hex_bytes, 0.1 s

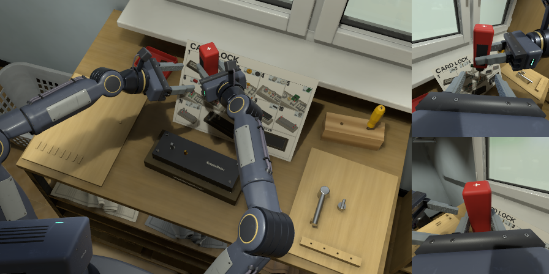R 16 1045 814, -38 31 87, 91 -1 41, 42. L -51 1057 782, 84 41 37, 40 0 -91, 68. Base. Camera 1413, 1 87 49, 100 -1 0

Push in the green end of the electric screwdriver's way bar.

8027FB7FE800800800B5A7FE7F78CB80080080060A800800800
